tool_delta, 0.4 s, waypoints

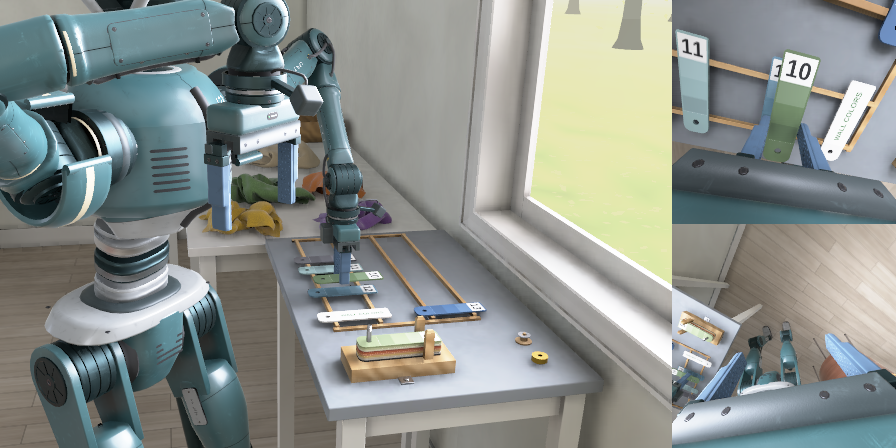R -86 256 796, 0 100 0, -53 0 -85, 110. L 27 609 1426, 0 100 0, 23 0 -97, 39. Base. Camera 668, 1 33 94, 100 -3 0

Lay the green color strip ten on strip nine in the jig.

L509645467500500501494 B500500500
